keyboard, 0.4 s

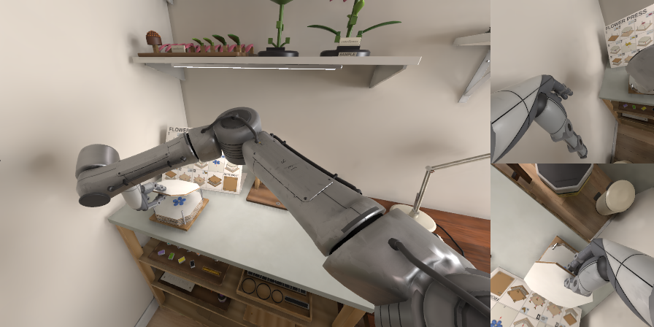R -294 402 481, 26 45 85, -13 89 -43, 2, tips 17 40 134, 25 58 135, 7 58 135, -11 47 60. L -514 179 264, 0 100 0, 45 0 -89, 104, tips 9 10 133, 25 -112 135, 6 -113 135, -11 -113 131. Base. Head -27 30. Camera 557, 0 51 86, 100 0 0

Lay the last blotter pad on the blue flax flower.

R> d2 f23 w1 i1 q1 x2 index 1 2 0
